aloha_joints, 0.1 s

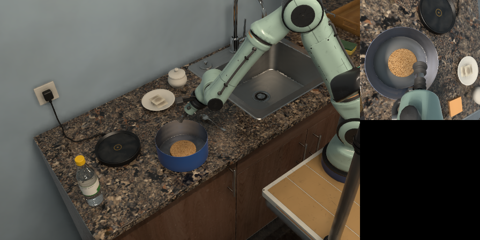R joints -30 26 16 122 -11 -6 131, 712 307 168, 37 52 -77, 88 7 48, 40. Camera -184 829 1108, 64 -37 -67, -57 -82 -9
[-0.525, 0.448, 0.276, 2.133, -0.188, -0.113, 2.283, 1.00]

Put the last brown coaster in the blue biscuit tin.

[-0.509, 0.415, 0.279, 2.200, -0.221, -0.294, 2.313, 1.00]
